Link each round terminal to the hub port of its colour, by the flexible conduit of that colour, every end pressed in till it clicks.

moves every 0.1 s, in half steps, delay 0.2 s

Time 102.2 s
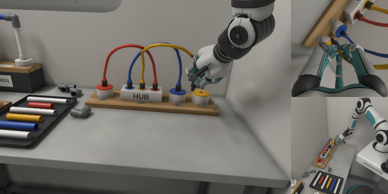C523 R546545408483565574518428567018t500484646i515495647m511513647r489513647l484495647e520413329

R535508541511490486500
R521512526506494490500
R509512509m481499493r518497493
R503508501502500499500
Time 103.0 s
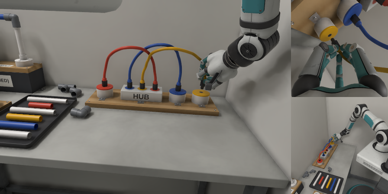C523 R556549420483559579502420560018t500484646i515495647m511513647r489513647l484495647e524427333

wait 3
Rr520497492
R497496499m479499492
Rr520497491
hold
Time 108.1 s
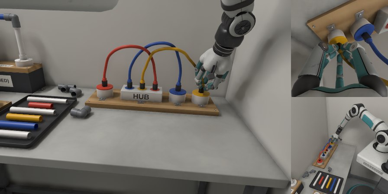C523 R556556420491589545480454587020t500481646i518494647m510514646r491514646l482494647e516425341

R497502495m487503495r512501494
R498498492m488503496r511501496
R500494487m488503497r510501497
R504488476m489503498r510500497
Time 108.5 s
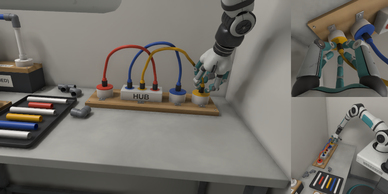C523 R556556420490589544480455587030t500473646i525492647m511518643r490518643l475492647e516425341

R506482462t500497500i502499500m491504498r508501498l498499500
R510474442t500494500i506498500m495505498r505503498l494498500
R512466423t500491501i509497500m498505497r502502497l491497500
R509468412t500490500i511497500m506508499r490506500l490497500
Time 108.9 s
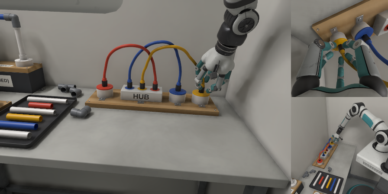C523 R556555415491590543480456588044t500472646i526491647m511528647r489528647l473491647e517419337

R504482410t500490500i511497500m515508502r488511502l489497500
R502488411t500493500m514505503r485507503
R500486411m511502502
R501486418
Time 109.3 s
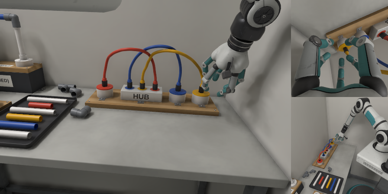C523 R559549398491590543480456588057t500461647i537488647m514533644r485531645l464488647e518411330

R500488429
R500492449r499500500
R500494467m501500500
R499496483
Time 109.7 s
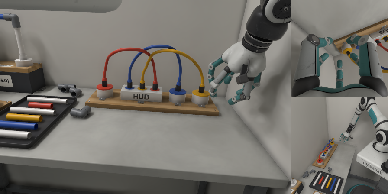C523 R559547381491590543480456587070t500457647i541487647m524535646r475535647l459487647e520405322

R498498492
hold
hold
hold
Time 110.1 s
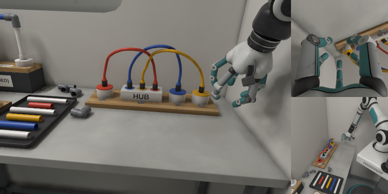C523 R559546377491590543480456588070t500457647i541487647m525535646r475535647l459487647e521403319

hold
hold
hold
hold
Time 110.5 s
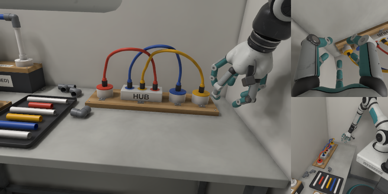C523 R559546377491590543480456588070t500457647i541487647m525535646r475535647l459487647e521403319

hold
hold
hold
hold
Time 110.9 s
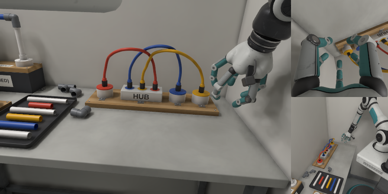C523 R559546377491590543480456588070t500457647i541487647m525535646r475535647l459487647e521403319

done
